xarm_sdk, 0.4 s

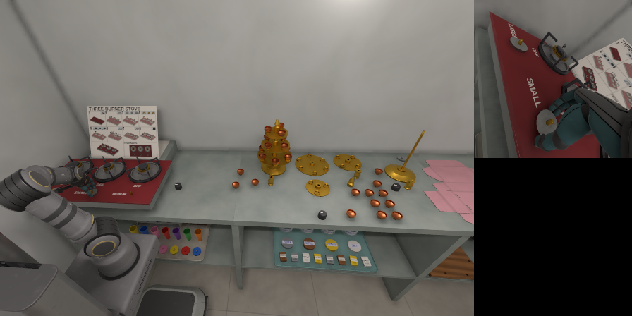R 349 286 949, 1 -1 -100, 87 50 0, 46, tips 12 8 105, 18 66 105, 4 66 105. Base. Camera -295 -513 1678, 78 9 -61, 9 -100 -4
arm.set_servo_cartesian([348.7, 286.2, 949.5, -180.0, 0.7, 120.0])
arm.set_gripper_position(482)
arm.move_thumb(11.7, 8.1, 104.5)
arm.move_index(17.5, 66.5, 105.0)
arm.move_middle(3.5, 66.3, 105.1)
base.move(0.0, 0.0, 0.0)

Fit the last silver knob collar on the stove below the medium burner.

arm.set_servo_cartesian([356.3, 273.3, 998.8, -180.0, 0.7, 120.0])
arm.set_gripper_position(614)
arm.move_thumb(12.7, 3.3, 104.5)
arm.move_index(17.5, 74.1, 105.0)
arm.move_middle(3.6, 74.3, 105.1)
base.move(0.0, 0.1, 0.0)
